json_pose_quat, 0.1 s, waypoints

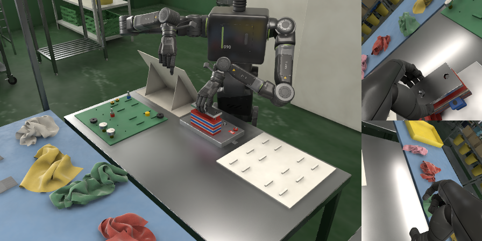R 398 -240 382, 0 0 -100, 98 17 0, 41, tips 15 8 118, 15 85 119, 7 44 74, -10 40 66, -22 39 59. L 280 -113 145, 0 2 -100, -80 60 1, 50, tips 15 -15 125, 21 -79 126, 4 -80 126, -12 -79 122, -28 -75 110. Base. Camera 1723 125 968, -83 -21 -52, -23 97 -2
{"right": {"position": [0.398, -0.240, 0.382], "rotation": [0.000, -0.643, -0.766, -0.002], "gripper": 0.041, "thumb": [0.015, 0.008, 0.118], "index": [0.015, 0.085, 0.119], "middle": [0.007, 0.044, 0.074], "ring": [-0.010, 0.040, 0.066], "little": [-0.022, 0.039, 0.059]}, "left": {"position": [0.280, -0.113, 0.145], "rotation": [0.002, -0.445, 0.895, 0.009], "gripper": 0.050, "thumb": [0.015, -0.015, 0.125], "index": [0.021, -0.079, 0.126], "middle": [0.004, -0.080, 0.126], "ring": [-0.012, -0.079, 0.122], "little": [-0.028, -0.075, 0.110]}, "base": [0.000, 0.000, 0.000]}

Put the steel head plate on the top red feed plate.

{"right": {"position": [0.398, -0.239, 0.382], "rotation": [-0.001, -0.637, -0.771, -0.002], "index": [0.016, 0.085, 0.119], "little": [-0.020, 0.039, 0.059]}, "left": {"position": [0.279, -0.113, 0.122], "rotation": [0.003, -0.446, 0.895, 0.009], "gripper": 0.035, "thumb": [0.017, -0.059, 0.110], "index": [0.021, -0.055, 0.119], "middle": [0.004, -0.064, 0.122], "ring": [-0.012, -0.073, 0.121], "little": [-0.027, -0.074, 0.110]}}
